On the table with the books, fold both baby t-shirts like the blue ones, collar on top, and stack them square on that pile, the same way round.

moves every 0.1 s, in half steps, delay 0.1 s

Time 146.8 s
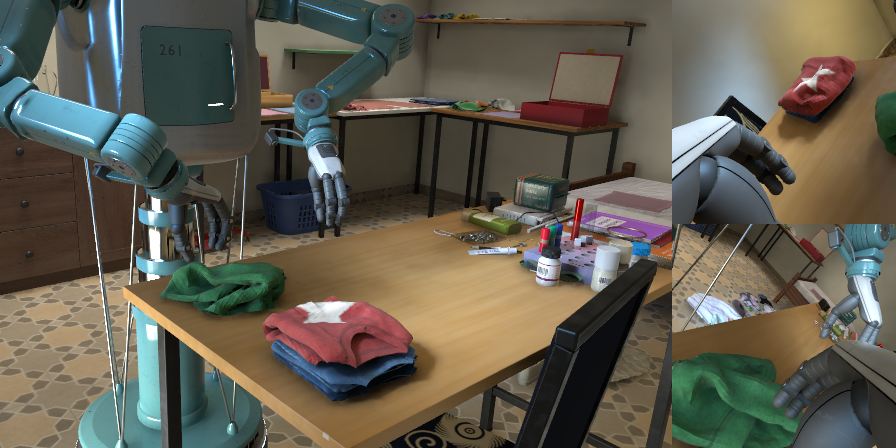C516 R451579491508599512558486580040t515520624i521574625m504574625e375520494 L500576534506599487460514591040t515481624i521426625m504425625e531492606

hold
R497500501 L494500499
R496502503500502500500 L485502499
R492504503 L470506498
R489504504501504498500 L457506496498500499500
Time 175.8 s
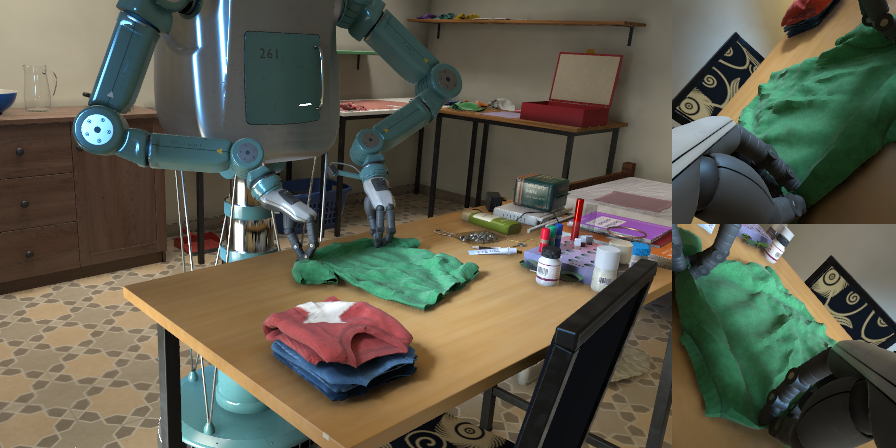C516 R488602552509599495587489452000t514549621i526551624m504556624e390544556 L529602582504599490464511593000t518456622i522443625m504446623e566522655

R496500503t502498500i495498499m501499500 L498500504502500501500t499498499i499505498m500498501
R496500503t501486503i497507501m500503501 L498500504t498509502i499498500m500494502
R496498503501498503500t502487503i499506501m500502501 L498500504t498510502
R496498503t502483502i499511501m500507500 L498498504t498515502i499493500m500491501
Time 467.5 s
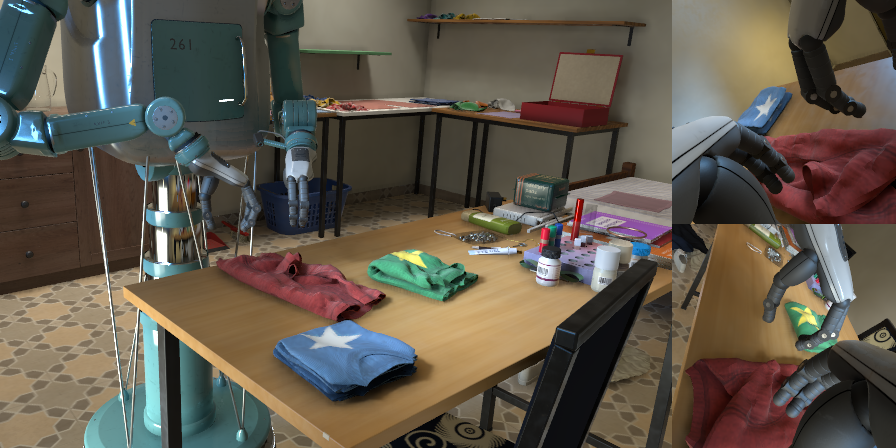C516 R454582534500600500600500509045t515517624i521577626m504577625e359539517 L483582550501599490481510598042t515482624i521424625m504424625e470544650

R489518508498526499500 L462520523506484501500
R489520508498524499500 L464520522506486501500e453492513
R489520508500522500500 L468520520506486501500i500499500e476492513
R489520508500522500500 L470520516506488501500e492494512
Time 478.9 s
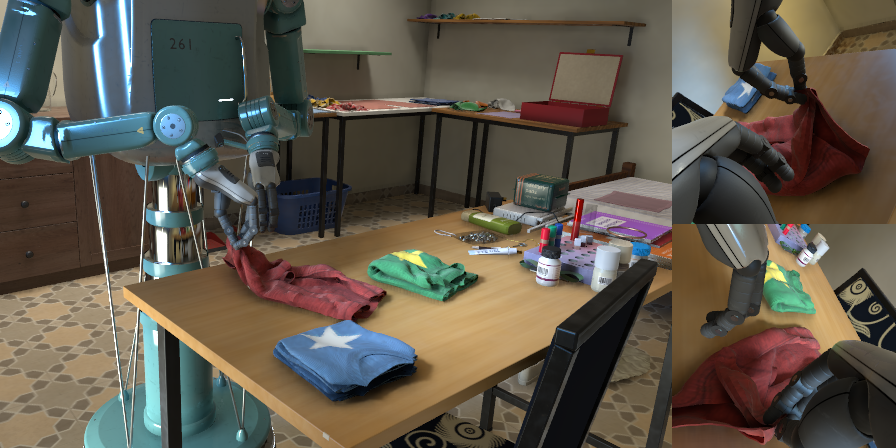C516 R458585520494600501599506491000t509550620i522553625m504556625e365540516 L467585552500600500467500594047t515484624i521422626m504422626e476545646

hold
hold
R499504502500498500500 L498502499
R496508504 L498504499498502499500t500501500
R492516507499498497500 L496506500
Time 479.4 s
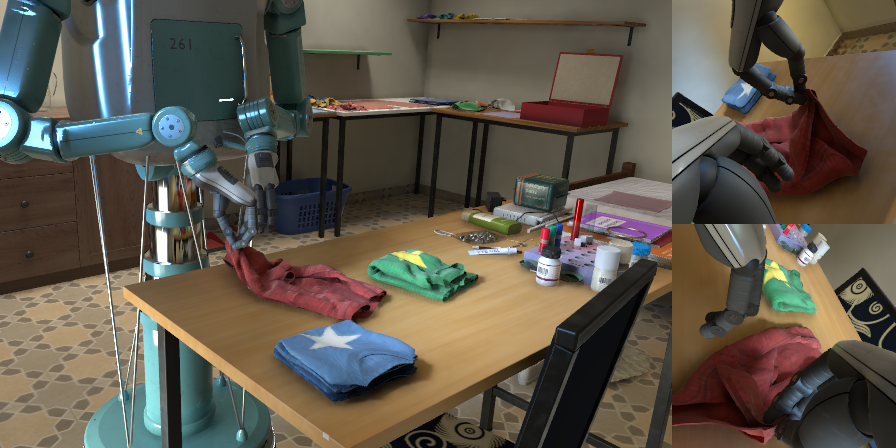C516 R458585520494600501600506492000t509550620i522553625m504556625e365540516 L467585552500600500467500594047t515484624i521422626m504422626e476545647

R489522508 L494508499496502498500
R487526512499498497500 L489510499496502498500
R485528513500498496500 L489510499496502498500i500499500m501499500
R484530514500498496500 L490510497496502498500
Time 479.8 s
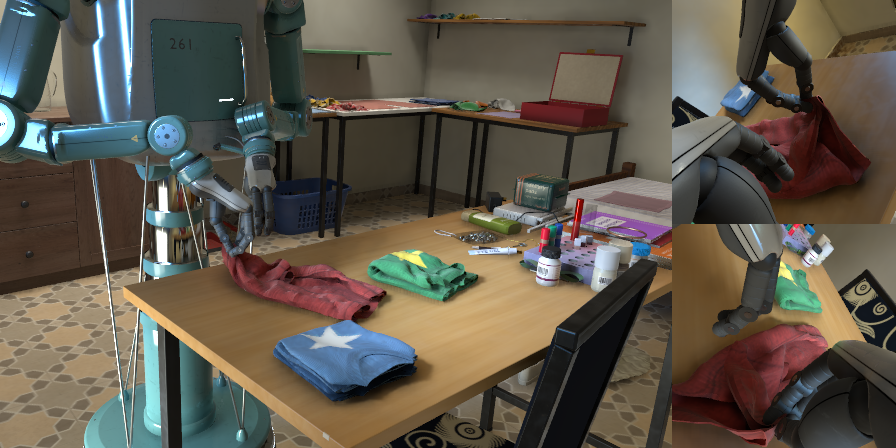C516 R456590522497600500600503493000t509550620i522553625m504556625e361540518 L465587552501600497469503595048t515485624i521422626m504422626e475545648

R485530513499498497500 L490512497496502498500
R487528512499498497500 L491512500496502500500
R488524510 L491508500496502500500
R489518508501498498500 L494506499
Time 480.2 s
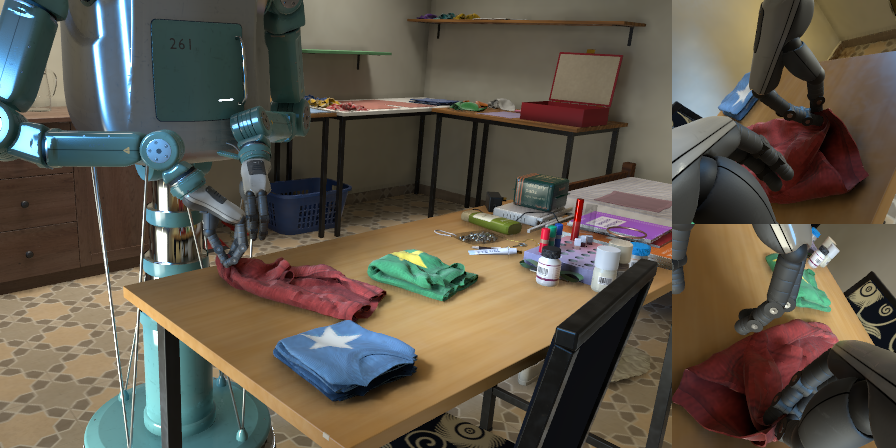C516 R453596524499600500600501494000t509550620i522553625m504556625e358540521 L464589552502600494470506595049t515485624i521421625m505421626e474544649

R493512505 L496504498498500499500
hold
hold
R500500500
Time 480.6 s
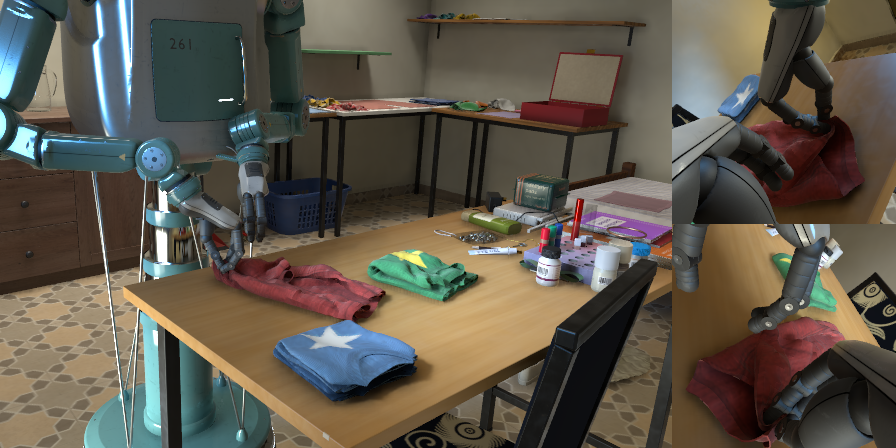C516 R452598525499600500600501495000t509550620i522553625m504556625e357540521 L463590551502600493470507595049t515485624i521421625m505421626e474544649

hold
hold
L497504496500510500500
L496508491498520499500
L496514487498528499500
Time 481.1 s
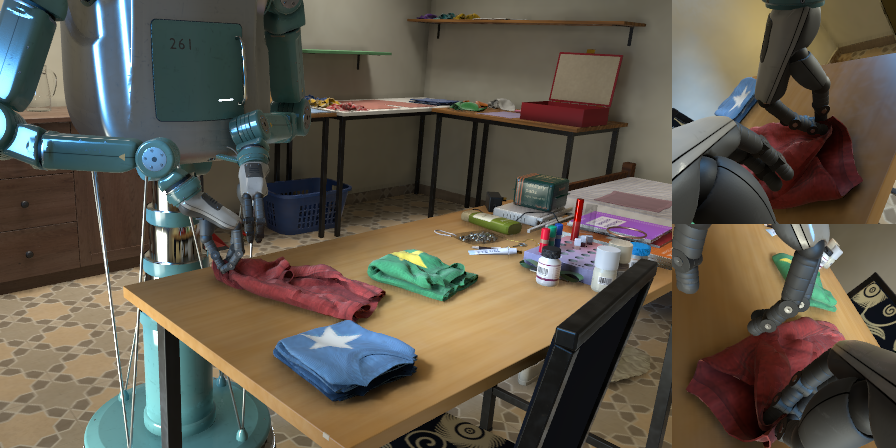C516 R452598525499600500600501495000t509550620i522553625m504556625e357540521 L462591551502600493477507597049t515485624i521421625m505421626e476544648

L493516483498534499500
L493518483497534501500t500501500
L494520486499528502500
L497522492500516500500
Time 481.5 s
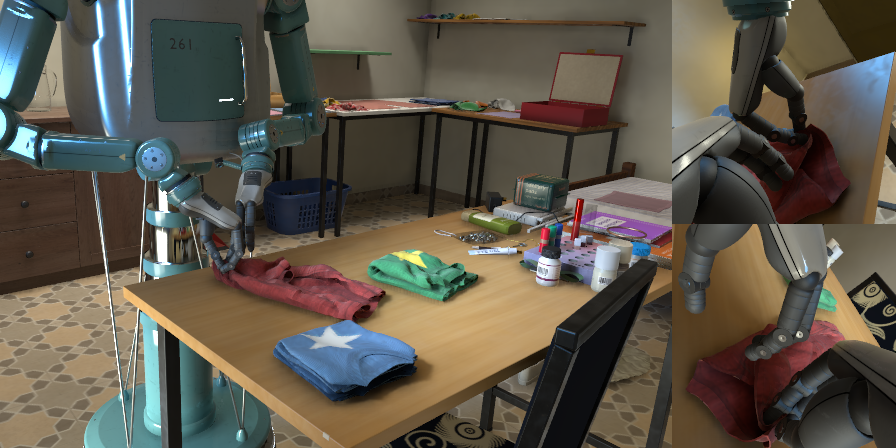C516 R452598525499600500600501495000t509550620i522553625m504556625e357540521 L461595547500600491500509600049t515485624i521421625m505421626e486544644

L498522495500508500500e514498489
L497522496499504502500e509500491
L497524496
L499524497500502500500
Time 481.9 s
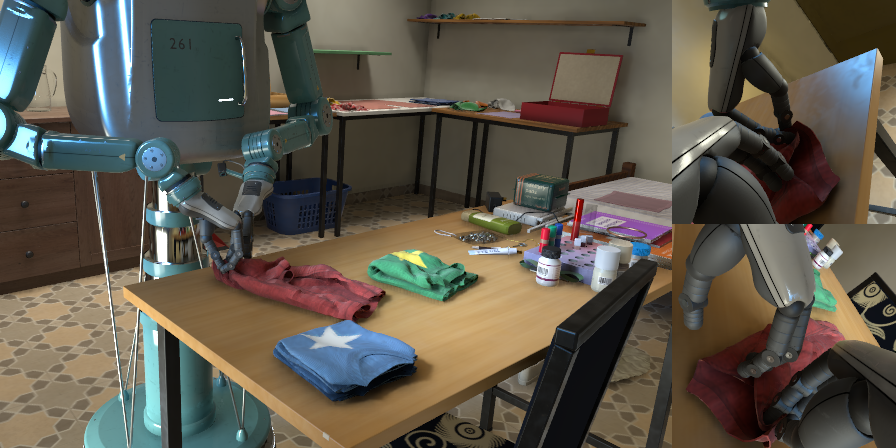C516 R452598525499600500600501495000t509550620i522553625m504556625e357540521 L461600546499600491504509600049t515486624i521421625m505421626e487544642

L499520497
L499516497500502500500
L499512497
L500506500
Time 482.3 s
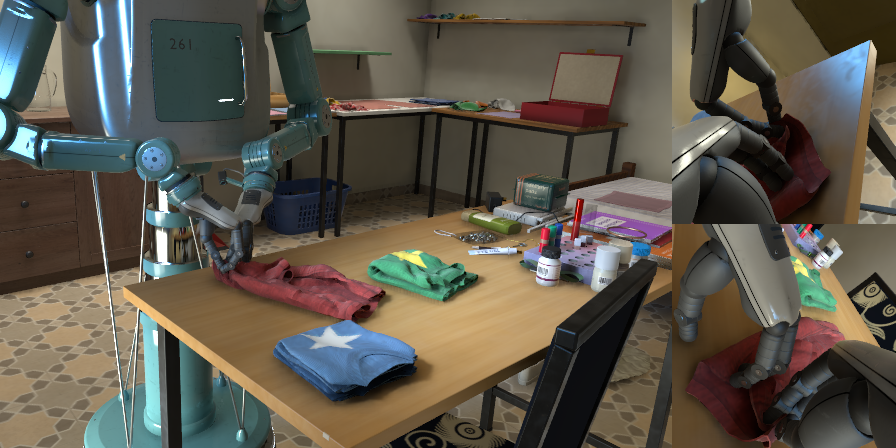C516 R452598525499600500600501495000t509550620i522553625m504556625e357540521 L460602546499600491505509599050t514487624i521421625m505421626e487544641

Lt501499500
Lt501498500i500501500m500502499
L500506500t501493500i500504500m500503499
Lt501487499i500508499m500505499
L501506498t502478497i500513498m500507499
Lt502477495i500513497m500508498
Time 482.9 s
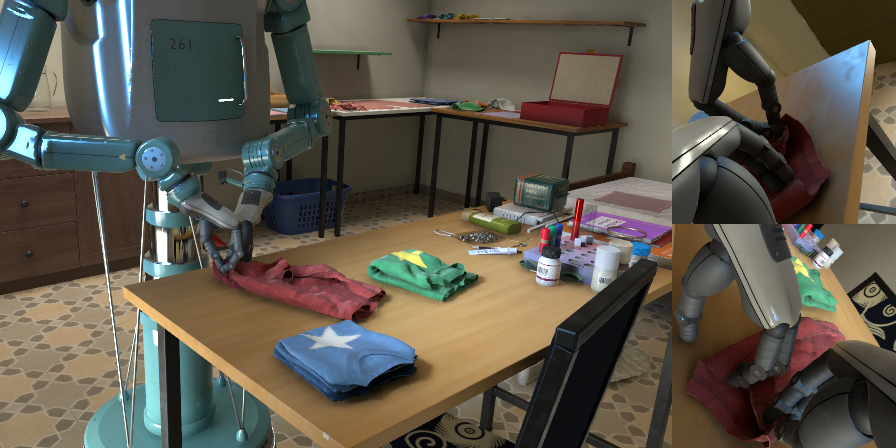C516 R452598525499600500600501495000t509550620i522553625m504556625e357540521 L460603546499600492505508600040t515481624i521427625m505425625e487544641

Lt500506501i500496501m499498501
Li500490502
Lt499515503i500487502m499494502
Lt500509501i500494500m500496501
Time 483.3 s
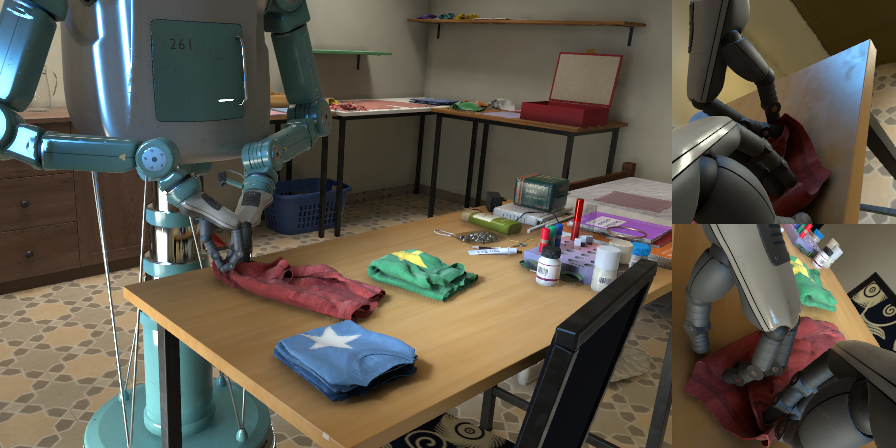C516 R452598525499600500600501495000t509550620i522553625m504556625e357540521 L460603545499600491505509599035t515476624i521426625m504425625e487544641

Li500501500m500499501
Li500504500m500501500
L500506500t499502501i500502500m500503500
Lt500501501m500501500
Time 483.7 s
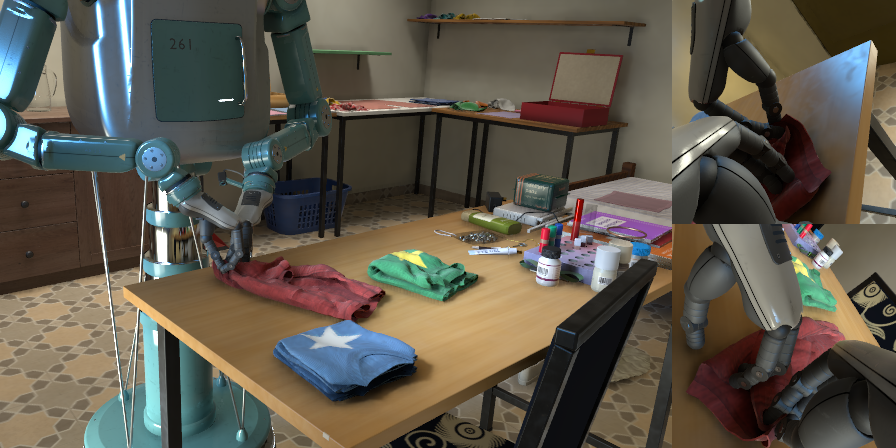C516 R452598525499600500600501495000t509550620i522553625m504556625e357540521 L460603545499600491505509599039t516479624i521425626m504424626e487544641

Lt500495499i500503499m500503499
L502506501t501488498i500508499m500504499
Lt501483496i500511498m501506498
Lt501486497m500505499
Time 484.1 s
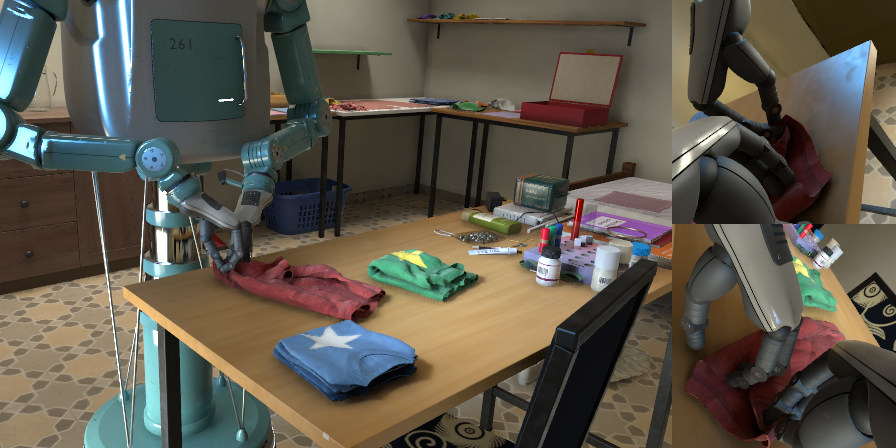C516 R452598525499600500600501495000t509550620i522553625m504556625e357540521 L460603545499600492505509600028t516473623i521430625m504428625e487544640

Lt499509502i500496501m500499501
Li500492502
Lt499510503i500494502m500499502
Lt500506501
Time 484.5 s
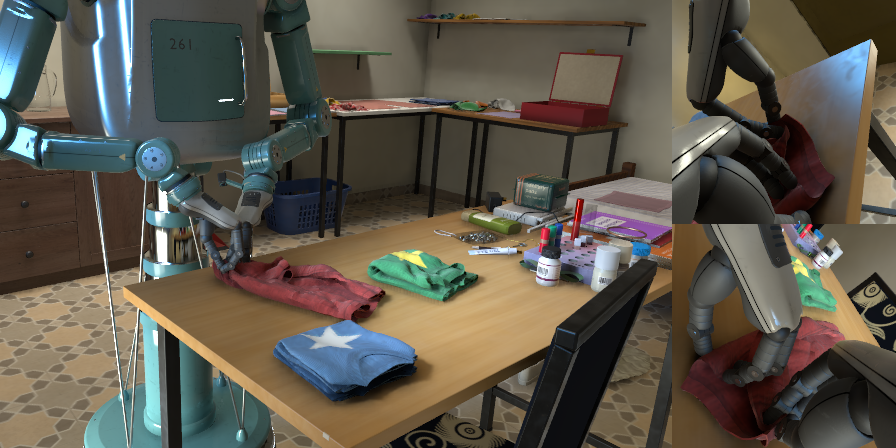C516 R452598525499600500600501495000t509550620i522553625m504556625e357540521 L460603545499600491505509599028t515473623i521429625m504429625e487544640

Lt500502501i500503500m500502500
L500506500t500499500
Lt500494499i500505499m500502499
L501506498t501487497i500509498m500504499
Lt502480494i500512496m500507498
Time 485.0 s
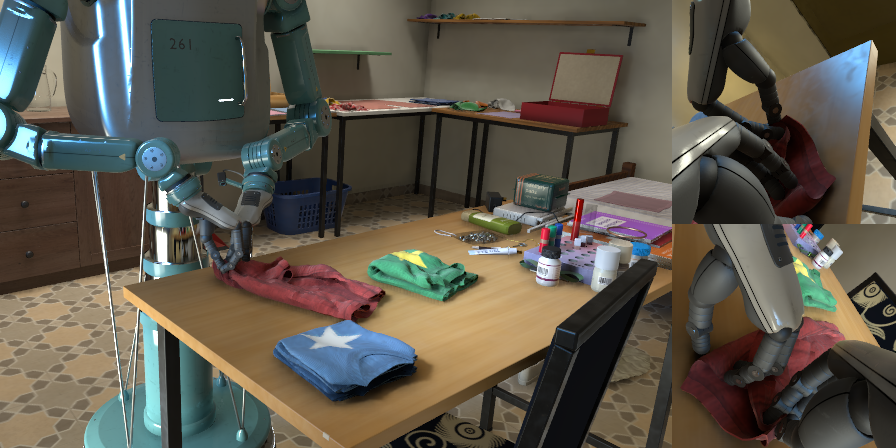C516 R452598525499600500600501495000t509550620i522553625m504556625e357540521 L460603545499600491505509599020t515469623i521434625m504432625e487544640

Lt501486496i500509497
Lt500494499i500504499
Lt500498500i500502500m500502500
Li500503500m500502500
L500502500t501495499i500505499m500504500
hold
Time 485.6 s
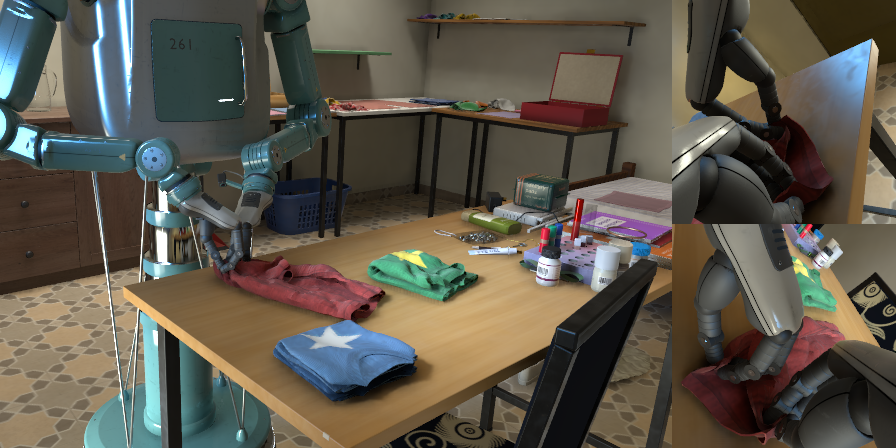C516 R452598525499600500600501495000t509550620i522553625m504556625e357540521 L460603544500600491505509599002t517457621i521441623m504439624e487544640

L501502498t501492497i499507498m500504499
Lt501490496i499509497m500505499
Lt501491497i499508498
L500502500t501488496i500510497m501505499
Lt501485494i500512496m501506499
L501504498t502482492i500515494m501507498
Lt502481491i499516494m500508497
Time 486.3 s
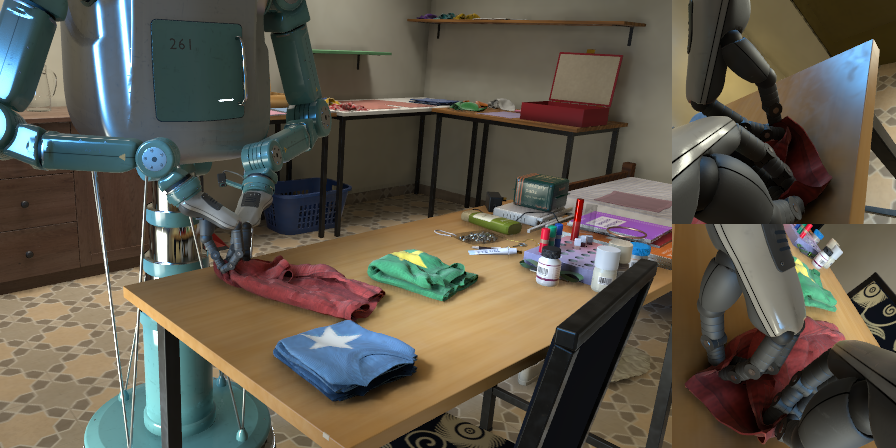C516 R452598525499600500600501495000t509550620i522553625m504556625e357540521 L460603544500600491505509599000t517456621i521441624m505441624e487544639

L498504499
Lt501480490i498516493
Lt502479490i499517493m500508497
L500504500
hold
Lt502478489i498518492
hold
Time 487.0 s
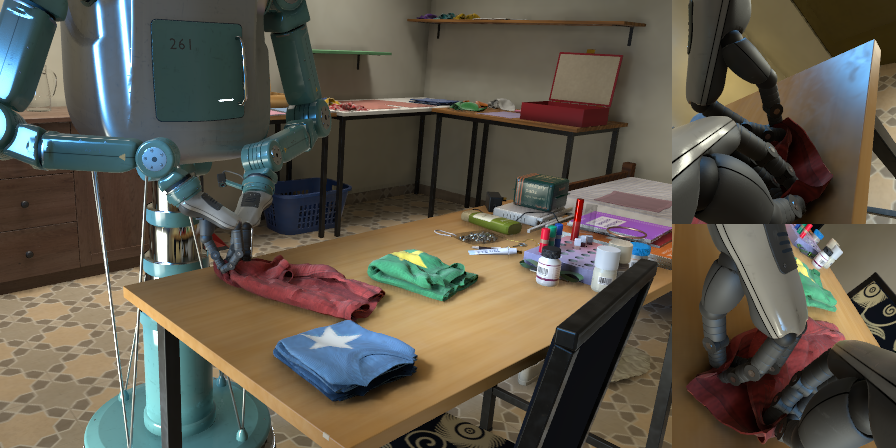C516 R452598525499600500600501495000t509550620i522553625m504556625e357540521 L460603543500600491505509599000t518457622i524442625m504443624e487544639

Lt501478489
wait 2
R501498498501500498500 L502500501m501508497
R503496499 L503496499502496501500
R504494497501500498500 L506490496502494501500
R505490498504500497500 L509482496501492503500m500509496
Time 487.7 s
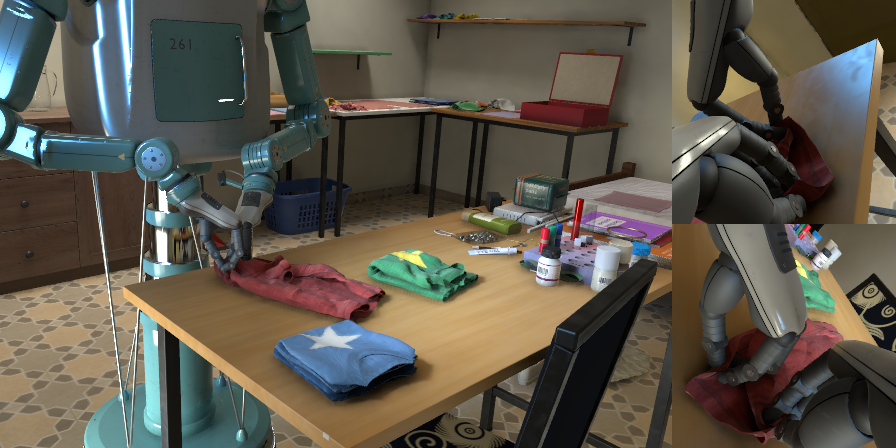C516 R452597525500600501600500495000t509550620i522553625m504556625e357540521 L461602543499600492503508600000t518457622i524442625m505443625e486545639

R506486496504500496500 L512474495501488503500
R507484495504500496500 L513470496501486503500t501477489
R509482496505500498500 L514468494500486504500
R510482494505500498500 L516468495500486504500
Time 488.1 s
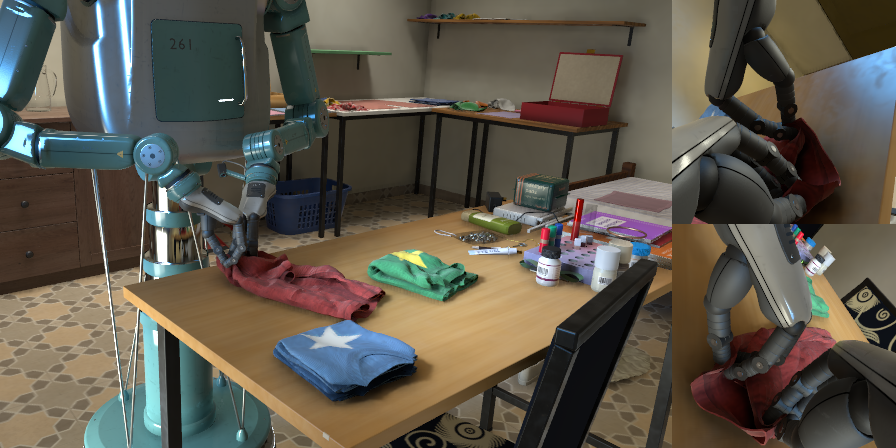C516 R454594524503600504600497495000t509550620i522553625m504556625e357539519 L464596542498600492493508599000t518456622i524442625m504443625e486545640

R512482495505500498500 L517470493502486505500
R513480493505500498500 L517470493503486504500
R515476492505500498500 L521470490503484504500
R519474489506500501500 L523470489502484505500
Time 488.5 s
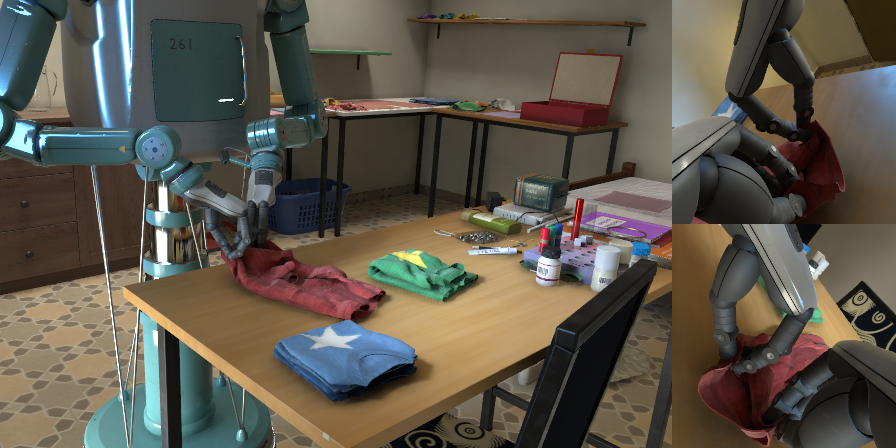C516 R457590523504600508600496495000t509550620i522553625m504556625e359539516 L467590541495600493482506598000t518456622i524442625m504443625e485545639

R525470486505502503500 L527468487501484507500
R530468484504502504500 L532466485503482508500
R534466481505502507500 L536466482504482509500
R536468478507504508500 L537470480504482509500
